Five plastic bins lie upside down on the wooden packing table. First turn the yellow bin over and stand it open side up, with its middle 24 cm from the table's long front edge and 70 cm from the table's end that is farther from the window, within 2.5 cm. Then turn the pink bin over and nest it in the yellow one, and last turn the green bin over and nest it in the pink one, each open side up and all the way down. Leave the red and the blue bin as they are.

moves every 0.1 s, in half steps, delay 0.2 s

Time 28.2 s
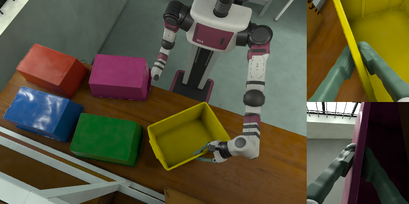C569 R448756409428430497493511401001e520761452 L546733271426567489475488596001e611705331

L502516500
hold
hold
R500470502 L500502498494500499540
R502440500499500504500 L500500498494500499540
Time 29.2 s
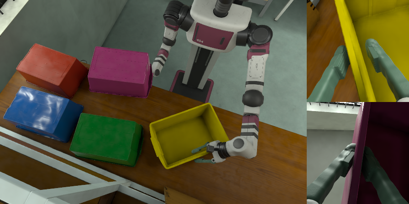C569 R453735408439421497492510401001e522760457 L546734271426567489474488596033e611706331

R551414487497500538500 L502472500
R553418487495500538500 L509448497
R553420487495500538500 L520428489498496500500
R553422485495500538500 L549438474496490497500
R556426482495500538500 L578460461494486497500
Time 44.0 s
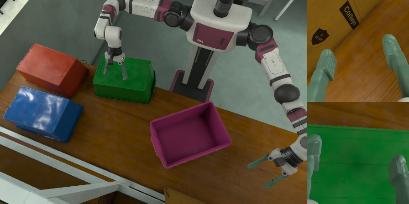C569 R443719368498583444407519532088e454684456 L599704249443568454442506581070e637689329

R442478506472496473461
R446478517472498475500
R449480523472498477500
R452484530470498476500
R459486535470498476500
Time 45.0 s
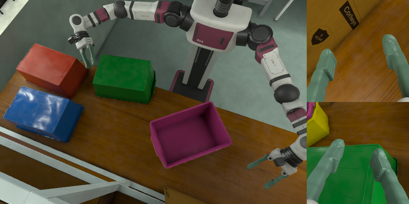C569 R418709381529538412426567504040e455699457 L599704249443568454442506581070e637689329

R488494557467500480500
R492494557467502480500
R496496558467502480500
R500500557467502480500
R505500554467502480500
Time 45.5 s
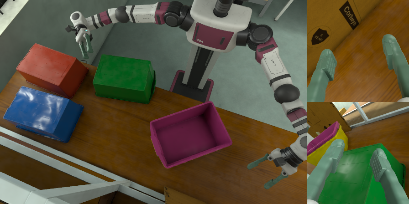C569 R414707397531504405439577483040e457708458 L599704249443568454442506581070e637689329

R507502552467502480500
R507504552467502482500
R507508552467504482500
R507510554467504480500
R508510556467504480500
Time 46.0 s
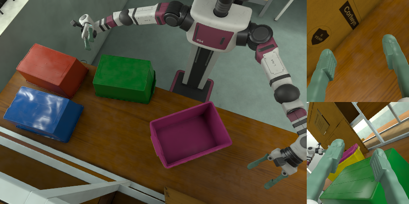C569 R414708412525470408451578461040e461717462 L599704249443568454442506581070e637689329

R508514556467504482500
R510520557467504482500
R513526555467504480500
R517536552467504480500
R522546549467504478500
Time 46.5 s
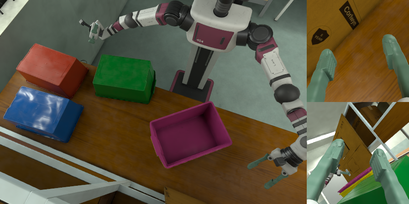C569 R416712427513439421463570440040e468727466 L599704249443568454442506581070e637689329

R527554543470506476500
R530556536472506477500
R532558528472504477500
R533560520472504477500
R536562513472506475500
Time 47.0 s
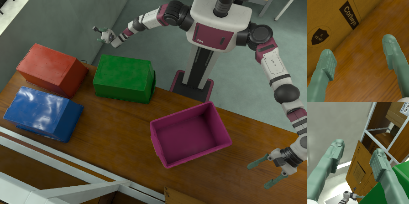C569 R424728440492417445474555421040e480739469 L599704249443568454442506581070e637689329

R539562509474506473500
R540562503476506473500
R543562499476506473500
R542560491476506473500
R543558485476506473500
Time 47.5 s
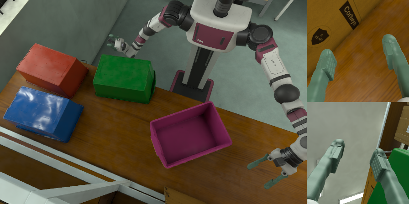C569 R433743442469411466480541411040e495750468 L599704249443568454442506581070e637689329

R545556477477506471500
R544556469477506471500
R543554455479506472500
R541552438479504472500
R538546423481504472500
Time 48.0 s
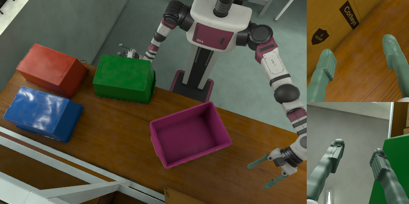C569 R445760436444418489483524404040e512758461 L599704249443568454442506581070e637689329

R534540411483504473500
R531530404486502477500
R525522407489502480500
R514512442494500487500
hold
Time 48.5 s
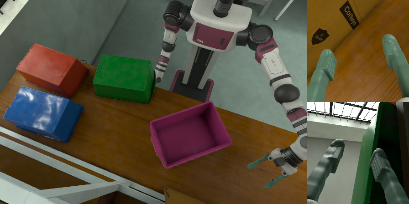C569 R455770413426433504484512402040e523762442 L599704249443568454442506581070e637689329

hold
hold
hold
hold
hold
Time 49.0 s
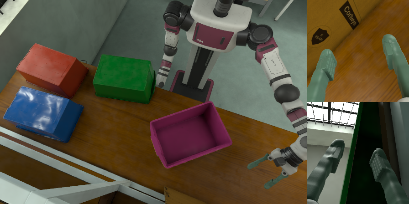C569 R456771408423436505485510402040e524762440 L599704249443568454442506581070e637689329

R498500502
hold
hold
hold
hold
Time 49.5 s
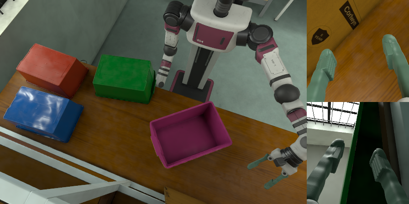C569 R456771408423436505485511402040e523762440 L599704249443568454442506581070e637689329

R500480498
R500460498
R502452500
R502454500500502500500
R500454498
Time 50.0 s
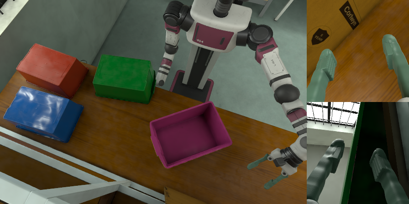C569 R456763408423437505484511402040e526761445 L599704249443568454442506581070e637689329

R500456498
R500472500
hold
hold
hold
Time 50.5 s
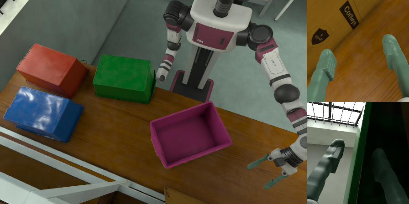C569 R456756408423436506484511402040e529761449 L599704249443568454442506581070e637689329

R500498500500500500460
hold
R500500500
hold
hold
hold
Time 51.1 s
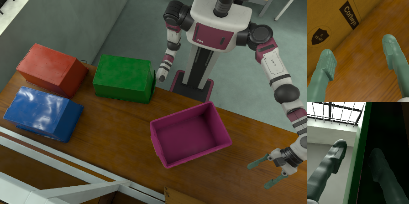C569 R456756408423436506484511402026e529761449 L599704249443568454442506581070e637689329

hold
hold
hold
hold
hold
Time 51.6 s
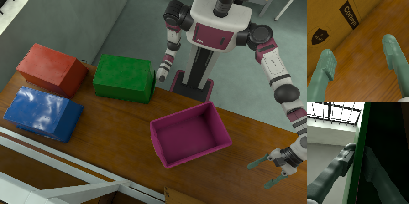C569 R456756408423436506484511402003e529761449 L599704249443568454442506581070e637689329

hold
R502492500
R500470500
R502444500497498504500
R508420499498498512500
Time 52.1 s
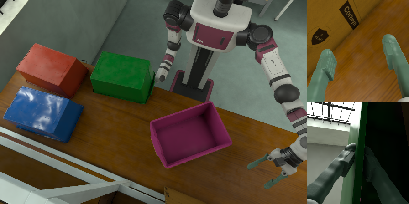C569 R456754407423437505484512402001e530761450 L599704249443568454442506581070e637689329

R517402497498500522500
R523400494499500530500
R530404491500500536500
R532408489501500539500
R534410490499502538500
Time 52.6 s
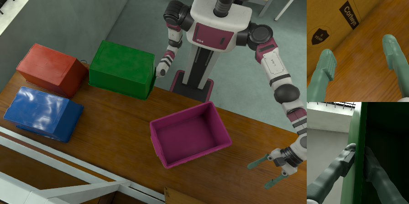C569 R461729406438422504482510402001e531760453 L599704249443568454442506581070e637689329

R536412490499502538500
R537416488500500536500
R537422484500500536500
R538428480498502536500
R539434476498502536500
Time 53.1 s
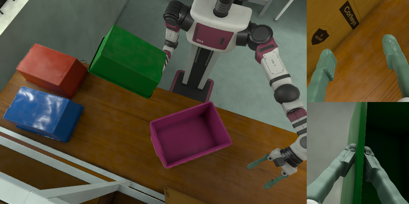C569 R471706402470405502479505402001e523761451 L599704249443568454442506581070e637689329

R536440470498500536500
R535448464496500536500
R534454457496502536500
R530460455496502534500
R529464452496502534500
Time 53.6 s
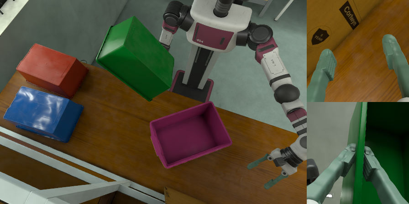C569 R481691393505400503478496403001e509760442 L599704249443568454442506581070e637689329

R529468450496502536500
R529470450496502536500
R529472450496502534500
R529474450496504534500
R529476450498504534500
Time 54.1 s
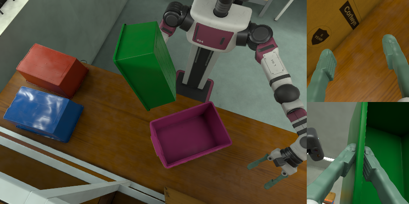C569 R488683379540408505480486403001e494754426 L599704249443568454442506581070e637689329

R529478450498502534500
R531480451498502534500
R531482451498502534500
R533486451498502534500
R533486451498504534500
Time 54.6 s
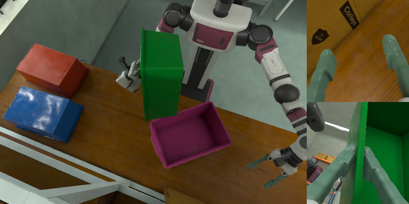C569 R497678365569428504485479403001e485743411 L599704249443568454442506581070e637689329

R533486451498504534500
R535488453500504535500
R534490455500504535500
R532490455498502534500
R532492457498502534500
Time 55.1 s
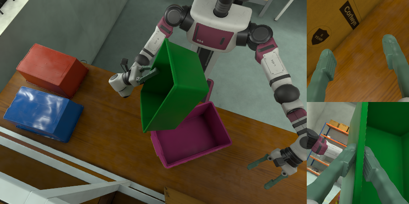C569 R506676351590457501490477403001e480729397 L599704249443568454442506581070e637689329

R534494457498504534500
R534496459496504534500
R531496463496504534500
R531498465496504534500
R533500465496506534500
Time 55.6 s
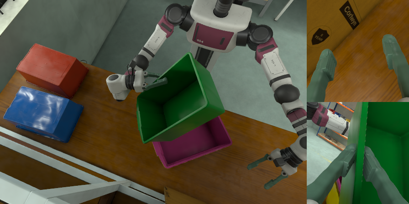C569 R515675338600494499498475403001e481713384 L599704249443568454442506581070e637689329

R532504467496504534500
R532508469494504535500
R534514469494504535500
R536522470494504533500
R535532472494504533500
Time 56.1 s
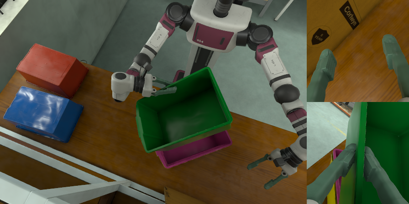C569 R523677330597525496503473404001e485699377 L599704249443568454442506581070e637689329

R535538472494504535500
R537544472494504535500
R535544474494504532500
R521526485495502519500
hold
